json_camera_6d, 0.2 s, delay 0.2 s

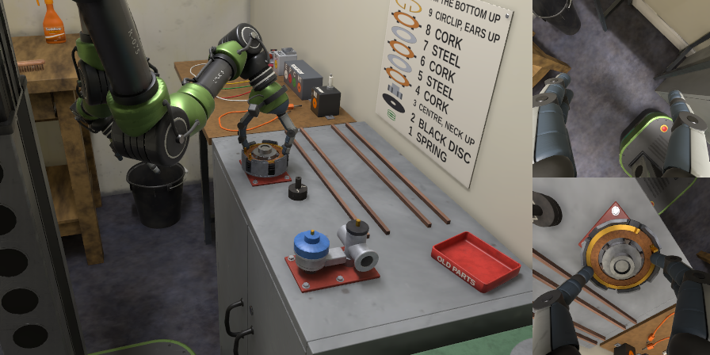R 1 -75 1191, -4 86 50, -93 -21 29, 86, tips 0 -47 146, 12 46 147, -12 66 146. L -396 -48 1587, 21 56 80, 83 34 -45, 126, tips 0 75 145, 12 -74 147, -12 -74 147. Base. Camera 1500, 2 -86 -50
{"right": {"position": [0.001, -0.075, 1.191], "rotation": [-0.356, 0.457, -0.815, -0.934, -0.212, 0.288], "gripper": 0.086, "thumb": [0.000, -0.047, 0.146], "index": [0.012, 0.046, 0.147], "middle": [-0.012, 0.066, 0.146]}, "left": {"position": [-0.396, -0.048, 1.587], "rotation": [0.521, -0.758, 0.392, 0.829, 0.338, -0.446], "gripper": 0.126, "thumb": [0.000, 0.075, 0.145], "index": [0.012, -0.074, 0.147], "middle": [-0.012, -0.074, 0.147]}, "base": [0.000, 0.000, 0.000]}

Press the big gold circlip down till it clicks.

{"right": {"position": [0.000, -0.063, 1.197], "rotation": [-0.356, 0.458, -0.815, -0.934, -0.212, 0.288], "gripper": 0.086, "thumb": [0.000, -0.047, 0.146], "index": [0.012, 0.046, 0.147], "middle": [-0.012, 0.066, 0.147]}, "left": {"position": [-0.396, -0.048, 1.586], "rotation": [0.520, -0.758, 0.392, 0.829, 0.338, -0.446], "gripper": 0.126, "thumb": [0.000, 0.075, 0.145], "index": [0.012, -0.074, 0.147], "middle": [-0.012, -0.074, 0.147]}, "base": [0.000, 0.000, 0.000]}
